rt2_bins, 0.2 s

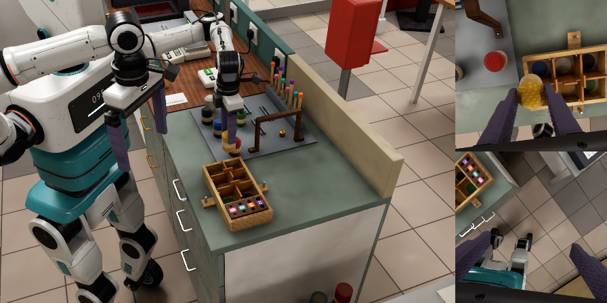R 411 -158 422, 0 0 -100, 0 -100 0, 128. L 406 254 160, 0 0 -100, 73 -68 0, 43. Base. Camera 905 -733 1024, -35 68 -64, 89 45 -1

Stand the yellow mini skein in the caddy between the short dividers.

0 128 128 128 128 128 128 0 137 93 129 128 128 128 182 128 128 128
